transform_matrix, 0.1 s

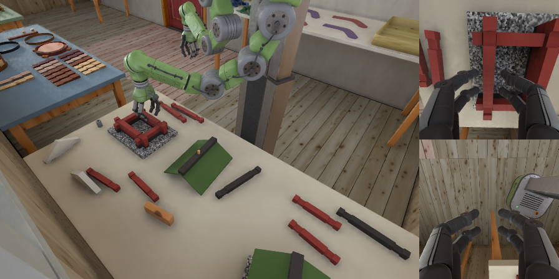R 69 -498 109, 0 0 -100, -34 94 0, 33, tips 19 -25 146, 18 24 146, -18 24 147, -18 -24 147. L 490 -79 86, 0 2 -100, 94 34 0, 37, tips 18 27 147, 18 -26 147, -18 -26 147, -18 27 147. Base. Camera 670 801 756, -36 -62 -70, -87 49 0
right matrix: -0.939 -0.344 0.001 0.069 -0.344 0.939 0.000 -0.498 -0.001 -0.001 -1.000 0.109; gripper: 0.033; thumb: 0.019 -0.025 0.146; index: 0.018 0.024 0.146; middle: -0.018 0.024 0.147; ring: -0.018 -0.024 0.147
left matrix: -0.342 0.940 -0.001 0.490 0.940 0.342 0.016 -0.079 0.015 0.004 -1.000 0.086; gripper: 0.037; thumb: 0.018 0.027 0.147; index: 0.018 -0.026 0.147; middle: -0.018 -0.026 0.147; ring: -0.018 0.027 0.147
base: 0.000 0.000 0.000

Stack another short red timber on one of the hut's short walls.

right matrix: -0.939 -0.344 0.001 0.070 -0.344 0.939 -0.002 -0.498 -0.001 -0.002 -1.000 0.109
left matrix: -0.342 0.940 -0.003 0.489 0.939 0.342 0.017 -0.054 0.017 0.003 -1.000 0.114; gripper: 0.038; middle: -0.018 -0.027 0.147
